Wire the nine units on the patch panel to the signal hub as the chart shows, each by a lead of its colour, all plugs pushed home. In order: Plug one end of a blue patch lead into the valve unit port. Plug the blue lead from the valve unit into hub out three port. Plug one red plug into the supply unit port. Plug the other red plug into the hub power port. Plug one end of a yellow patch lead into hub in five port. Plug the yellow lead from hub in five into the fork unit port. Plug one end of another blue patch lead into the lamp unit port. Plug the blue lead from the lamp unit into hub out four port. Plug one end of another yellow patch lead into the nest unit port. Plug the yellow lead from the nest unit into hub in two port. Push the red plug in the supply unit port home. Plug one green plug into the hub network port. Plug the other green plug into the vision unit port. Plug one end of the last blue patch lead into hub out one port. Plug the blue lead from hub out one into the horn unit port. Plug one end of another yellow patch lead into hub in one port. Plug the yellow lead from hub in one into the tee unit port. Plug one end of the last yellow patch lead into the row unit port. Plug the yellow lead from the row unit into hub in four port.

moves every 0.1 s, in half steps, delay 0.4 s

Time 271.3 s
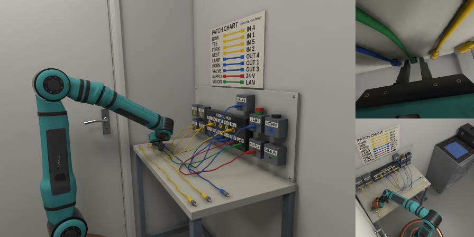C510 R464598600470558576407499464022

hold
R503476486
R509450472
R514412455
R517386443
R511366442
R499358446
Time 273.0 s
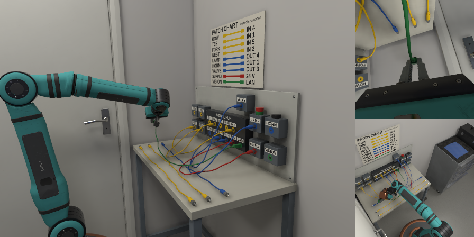C510 R466559573482557580402499479015

R526476343498552500500
R532478343498552500500
R540478344498554500500
R550480344498554500500
R562480347498552500500
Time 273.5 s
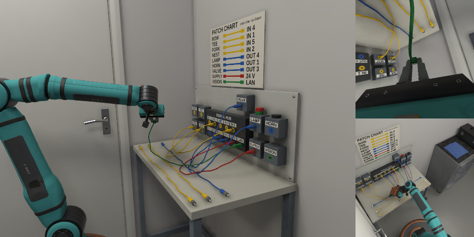C510 R470554545509557582401499511015

R573482351498550500500
R587486356498548500500
R597488363498546500500
R607492369498544498500
R612492375498542498500
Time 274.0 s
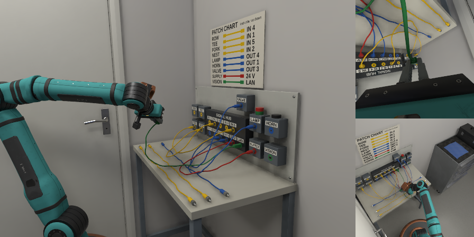C510 R479550516535557574410499543015

R620494380498540498500
R624494384498540500500
R626496386498540500500
R628498390498540500500
R629502394498544498500
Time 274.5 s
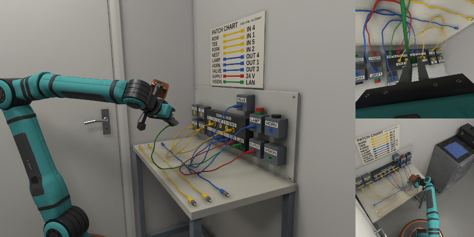C510 R498548492554558561425499566015

R633508400498546498500
R637518411498544498500
R638528425498540498500
R639542443498528498500
R638556463
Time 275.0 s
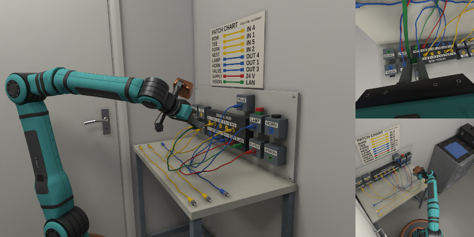C510 R521548472567559546444499583015

R635572485500508498500
R628582502
R611582518
R591572525
R567556523
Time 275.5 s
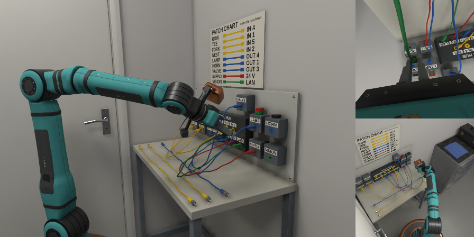C510 R547555460575559531462500593015

R545538520
R527524511
R516512509
hold
hold
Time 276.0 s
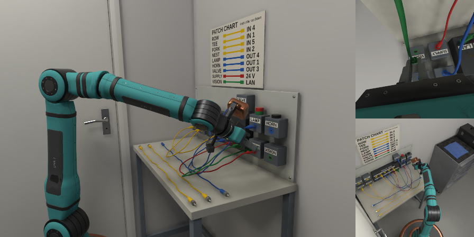C510 R566568463575558530463500593015

R500500502
hold
hold
hold
hold
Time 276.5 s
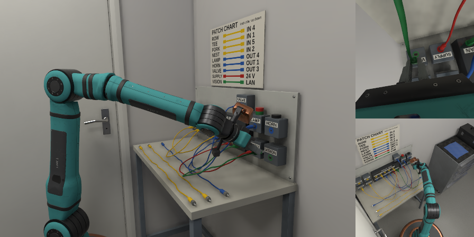C510 R569571464576558530463500593015

R496496502
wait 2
R508516506
R517534513498500502500
R527544517
R529540517
R527524515
R525512513
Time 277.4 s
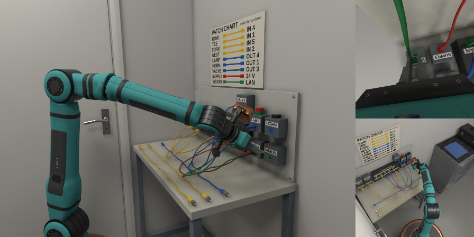C510 R569572465576558530463500593015

R523504511
R521500511
R520498509
R518498509
R520498509
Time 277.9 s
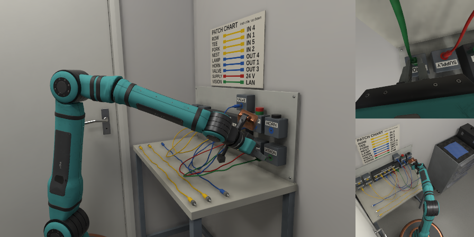C510 R575579467575559530463500593015

R519496511
hold
hold
hold
hold
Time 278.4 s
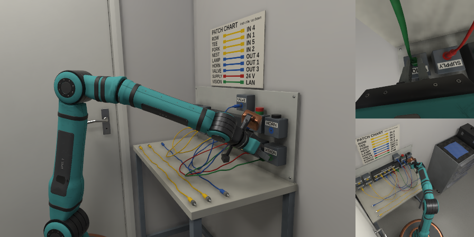C510 R579579469575560529463500593015

R498496502
R492496500
hold
hold
hold
R492496502500498500514
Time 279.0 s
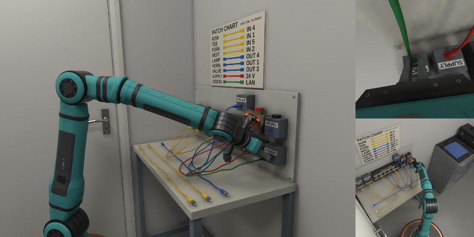C510 R580579469575560529463500593015

R492496502500498500507
hold
hold
R496494498
R482476493502500500500
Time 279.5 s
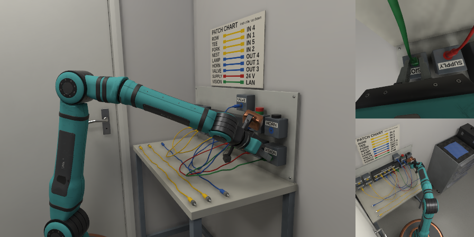C510 R579579469575559530463501593022

R461454486502500498500
R429428480502498498500
R401412479502496498500
R379410482502492498500
R364416487502490498500
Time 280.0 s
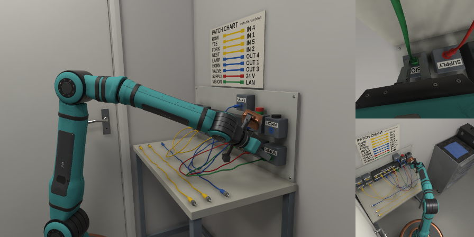C510 R577577468575559530463500593022

R356424493500488500500
R352428501500486500500
R351436515500486500500
R352444531500486500500
R357456557500482502500
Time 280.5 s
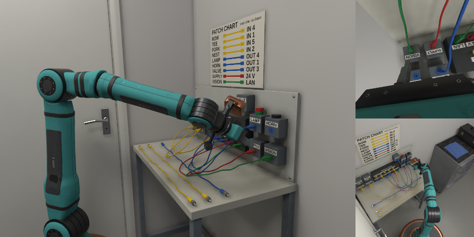C510 R557562465575557534459499591022

R364466581500476502500
R377482606500468502500
R390494625500460500500
R403506639500458500500
R413512648500458500500
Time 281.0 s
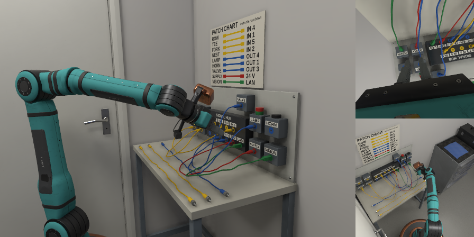C510 R530552471571557542450499586022

R420516650500460500500
R422520652500462500500
R424520652502462500500
R424522654502462502500
R424520652502462502500
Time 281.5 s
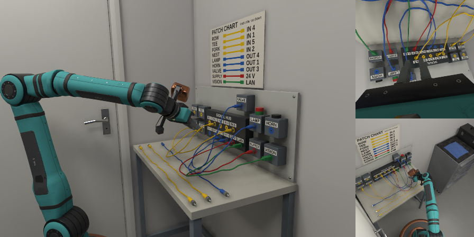C510 R511552495559557557430500572022

R424522652502462502500
R426520653502464500500
R426522653502462500500
R426524653500460500500
R428526653500458500500
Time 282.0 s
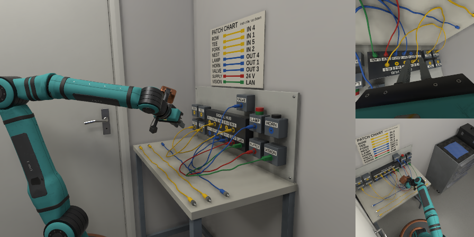C510 R498556523544558569416500554022

R433532649502454500500
R439538647502452500503
R447548646502456500500
R453558644502460500500
R461572640502464500500
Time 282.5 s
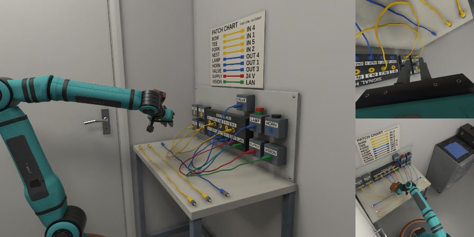C510 R484561551526558577405500532022

R471582635502464500500
R482586619502464500500
R491582600502466500500
R496566574500474500500
R499548552500480502500
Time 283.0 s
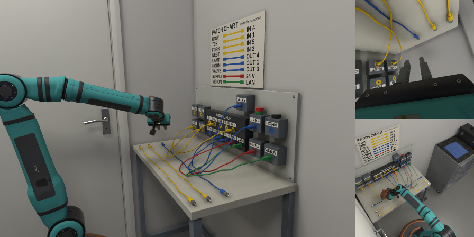C510 R476572577505557582400500507025

R498528532
R499516518
R500508510502496500500
hold
hold
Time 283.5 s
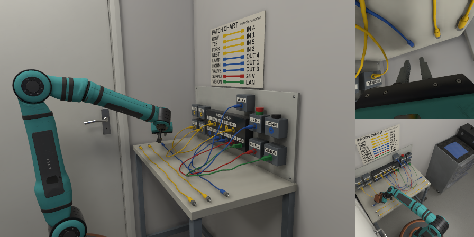C510 R475585591491557581401499490025

hold
hold
hold
hold
R498498498
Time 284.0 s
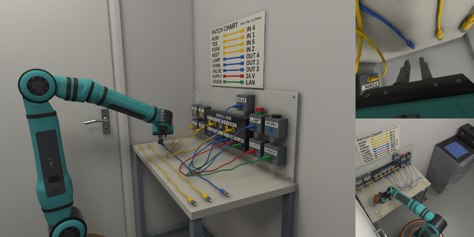C510 R475586593490557582401499488025

R500498496
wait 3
R498498500
hold
hold
R498516510498498500500
R499536518498494500500
R499550524496492500500
R499552524498492498500
R497544518498494498500
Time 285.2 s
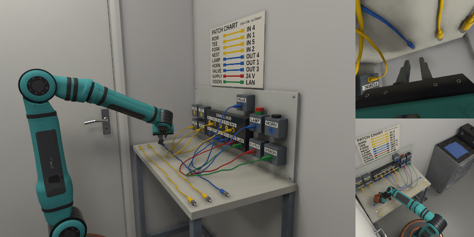C510 R475586592490557582401499488025

R498536510
R500528504
R500520500
R500512500
R498506500
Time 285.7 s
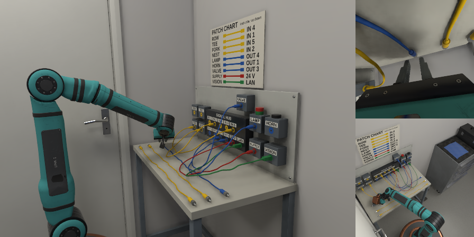C510 R475595596487558580401500484025

hold
hold
R498498498500500500475
hold
hold
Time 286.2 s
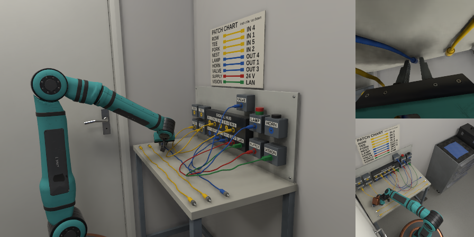C510 R475598597487558580401500483025

hold
hold
hold
hold
R492474492500502500500
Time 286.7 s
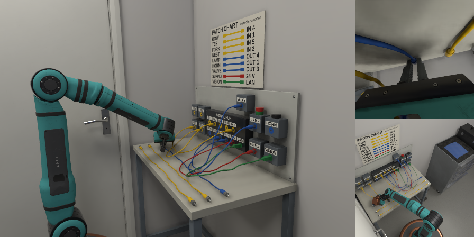C510 R475598597487558580401500483013

R483448479502506500500
R468420458502514500500
R455404436502522500500
R446404413502532500500
R443408397500538500500
R449414387500544500500
R462420384500548500500
R479432395500552500500
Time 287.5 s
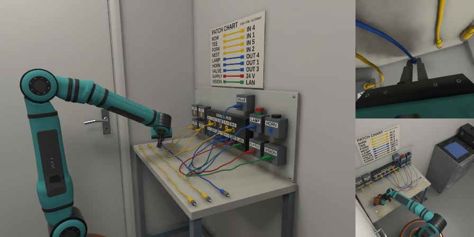C510 R471588591492558581400500490012

R494444410500556500500
R508454422498556498500
R519460431498556498500
R529464437498556498500
R539466442500556498500
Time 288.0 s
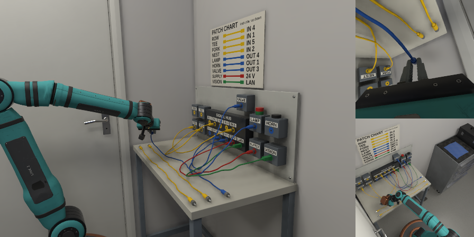C510 R463573571515557581402499519012

R550470452500556500500
R562472461500556498500
R585474478500556498500
R610474493500554498500
R634478513500550498500
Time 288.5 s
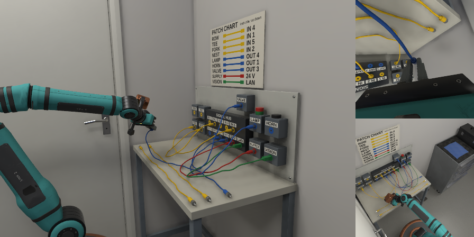C510 R468566558543558570415500552012

R647484529500546498500
R652492544500544498500
R654500552500542498500
R649516555498536500500
R645530555498530500500
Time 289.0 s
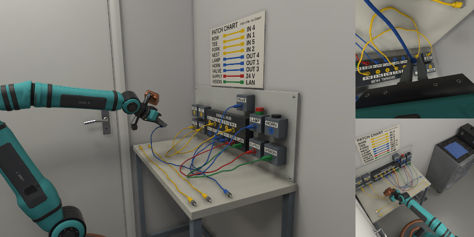C510 R485561555563558551438499578012

R626546548498520500500
R602552539498514502500
R573548528
R547538518
R529526511500502500500
